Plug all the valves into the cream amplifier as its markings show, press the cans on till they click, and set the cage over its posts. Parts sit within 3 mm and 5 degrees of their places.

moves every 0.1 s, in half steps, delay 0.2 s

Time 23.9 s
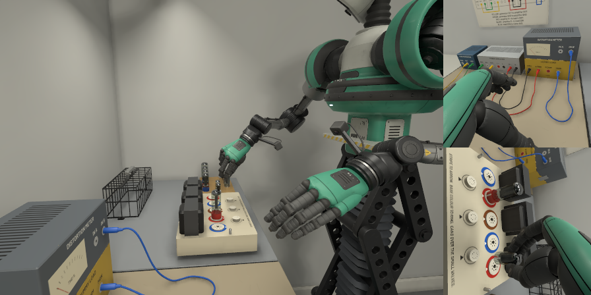C511 R504565457462589526443500418013t514532624i524561626m506559625r490543556l478542551e580523536 L532555355447581526571525566096t515512623i521394624m504394625r487393622l472396602e660523358

R512548455498482499500
R505544483
R502528494
Rt503516495
hold
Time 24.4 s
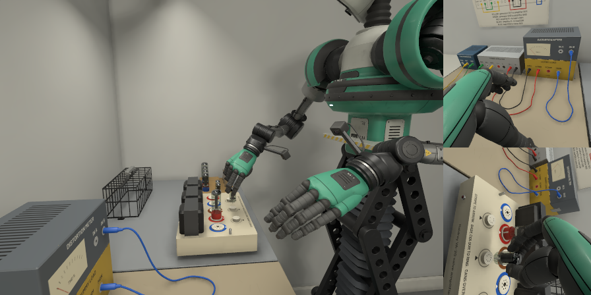C511 R507574440460590519458500409013t514532625i525561626m506559625r490543556l478542551e577529526 L532555355447581526571525566096t515512623i521394624m504394625r487393622l472396602e660523358

hold
R499500502498502499500
R498502504498504499500
R498502504498506499500
R499502502
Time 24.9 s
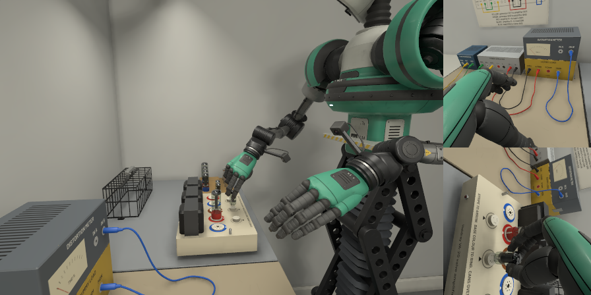C511 R507575440461590518458500409013t515532625i525561626m506559625r490543556l478542551e577529526 L532555355447581526571525566096t515512623i521394624m504394625r487393622l472396602e660523358

R500504500501504498500
R500506500
R500506500500500500500
R499506502
hold
